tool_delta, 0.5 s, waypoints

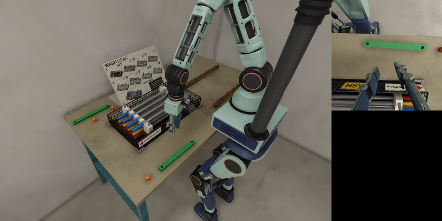R 37 616 588, 0 100 0, -47 0 -88, 41. Base. Camera 752, -1 65 76, 100 1 0

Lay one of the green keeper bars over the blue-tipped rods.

R530533525500501432500 B500500500
